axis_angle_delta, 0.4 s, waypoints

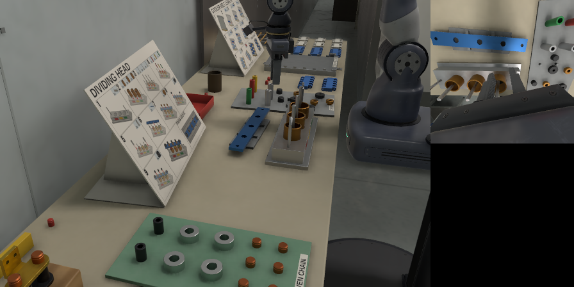R 399 55 153, 0 1 -100, 30 -95 0, 31. Base. Camera 229 1251 551, 25 -85 -46, -96 -28 -1

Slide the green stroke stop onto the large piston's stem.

position: 10.3 -12.2 -4.0; rotation: 0.00 0.03 -1.00 16.5
base: 0.0 0.0 0.0
